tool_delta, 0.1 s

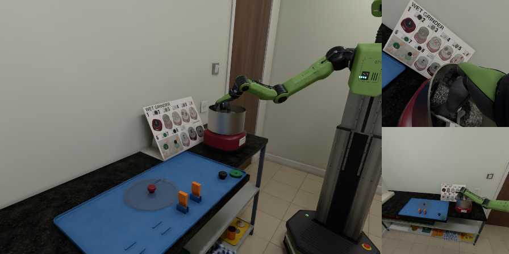R 187 364 1262, 2 100 1, -78 0 63, 65, tips 15 5 125, 24 86 126, 6 85 126, -10 41 61. Base. Camera 569, 1 33 95, 100 -3 0

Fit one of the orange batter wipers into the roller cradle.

R502499453498500497480t500511500i500488500m500488499r500499505 B500500500
